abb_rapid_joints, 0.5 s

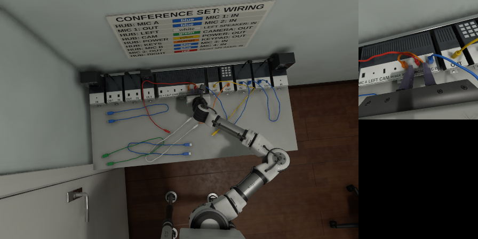R joints 56 84 -104 116 41 -60 68, 807 38 65, 64 9 -76, 14 -99 0, 23. Torso joints 670. Base. Camera 489 109 1319, 13 1 -99, 4 -100 0
MoveAbsJ [56.0,84.3,-104.3,116.4,40.6,-59.7,67.9], vmax, fine, tool0;
g_MoveTo 23.4;
Set_torso [670.1];
Set_base [0.0,0.0,0.0];

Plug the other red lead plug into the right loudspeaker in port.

MoveAbsJ [55.2,94.7,-98.9,124.3,53.5,-69.7,65.5], vmax, fine, tool0;
Set_base [0.2,-0.1,0.0];
